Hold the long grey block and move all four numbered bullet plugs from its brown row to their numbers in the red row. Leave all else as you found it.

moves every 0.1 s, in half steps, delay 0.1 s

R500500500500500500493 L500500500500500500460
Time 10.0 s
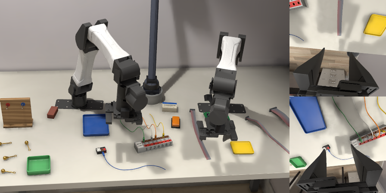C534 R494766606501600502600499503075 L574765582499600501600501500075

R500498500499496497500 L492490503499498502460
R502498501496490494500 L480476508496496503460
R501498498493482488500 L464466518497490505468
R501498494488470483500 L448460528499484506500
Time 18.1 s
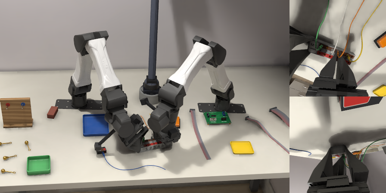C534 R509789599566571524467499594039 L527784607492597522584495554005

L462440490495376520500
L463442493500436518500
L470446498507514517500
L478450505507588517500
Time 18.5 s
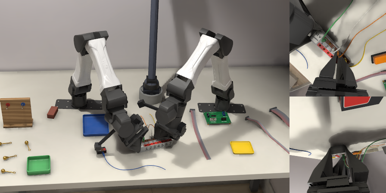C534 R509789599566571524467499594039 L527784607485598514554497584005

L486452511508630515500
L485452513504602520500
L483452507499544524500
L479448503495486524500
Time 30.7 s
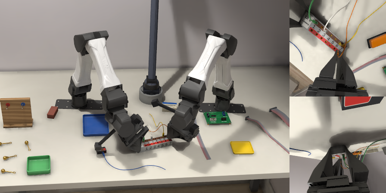C534 R509788598566571523466500594039 L539782605485597518562495578005

L573592518501462456500
L584620510505504449500
L586644498509560446500
L572650484508610453500
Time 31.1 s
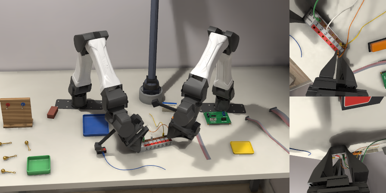C534 R509788598566571523466500594039 L539782605483598513554498584005

L560652474503638462500
L559650471494624466500
L557644470489592468500
L543612476485560475500
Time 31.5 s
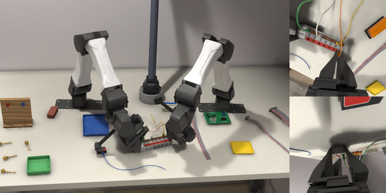C534 R509788598566571523466500594039 L539783606490596525586495551005

L527574482487536480500
L516546490491522487500
L508526497496516489500
L504516500497512492500
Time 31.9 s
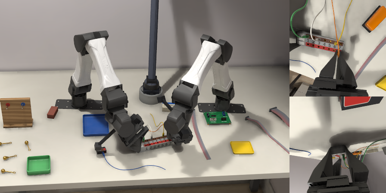C534 R509788598566571523466500594039 L539782606490597524592500539005

L501508503498508495500
L501508503
L501508503500506496500
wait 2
L502500501501504494500
L503492499502502492500
L504492500503502490500
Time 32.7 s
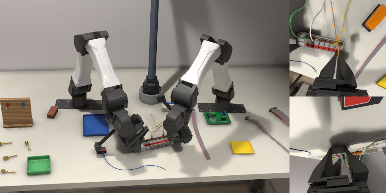C534 R509788598566571523466500594039 L539781606491597524593500538005

L504494502503502488500
hold
hold
hold
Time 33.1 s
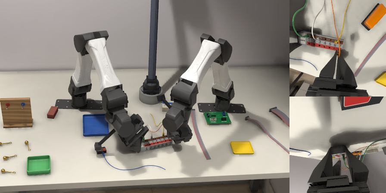C534 R509788598566571523466500594039 L539779605493597523593498537005

L500506504504500493500
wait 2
L495504502504500500500
L492504503505498503500
L493506505506498505500
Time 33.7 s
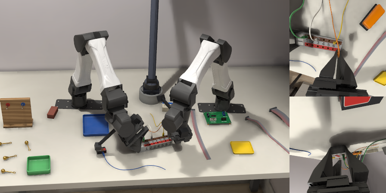C534 R509788598566571523466500594039 L540780606495597524593496537005

L493510505507498504500
L495514506508498502500
L496518507509500500500
L496524507510500498500
L499526506510500498500
